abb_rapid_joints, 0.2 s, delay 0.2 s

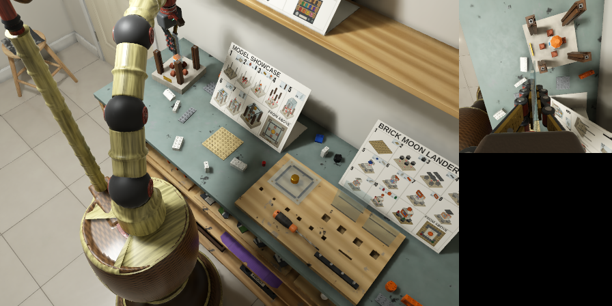R joints -48 32 17 59 0 73 -47, 519 536 266, -1 -1 -100, 100 8 -1, 2. Torso joints 216. Base. Camera -80 -640 1298, 35 47 -81, 79 -61 -1
MoveAbsJ [-47.6,32.2,16.5,58.7,0.1,73.0,-47.0], vmax, fine, tool0;
g_MoveTo 1.9;
Set_torso [216.1];
Set_base [0.0,0.0,0.0];

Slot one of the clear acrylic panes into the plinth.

MoveAbsJ [-51.7,45.5,11.7,45.8,0.3,76.7,-54.3], vmax, fine, tool0;
g_MoveTo 0.3;
Set_base [0.0,-0.1,0.0];
